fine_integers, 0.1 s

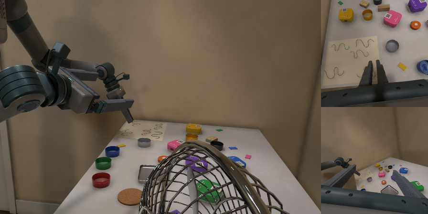R 434 -184 337, 68 72 -15, 62 -67 -40, 128. L 565 311 88, 44 -16 -88, -33 -94 0, 13. Base. Camera 380 -888 478, 26 93 -26, 97 -26 4
43361,-18353,33666,-19040,-3810,-13620,12800,56509,31143,8840,29290,-5008,7326,1325,0,0,0

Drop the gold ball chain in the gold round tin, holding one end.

43355,-18330,33667,-19031,-3808,-13625,12800,58285,38579,8622,29472,-4255,7505,1625,-12,-8,-1
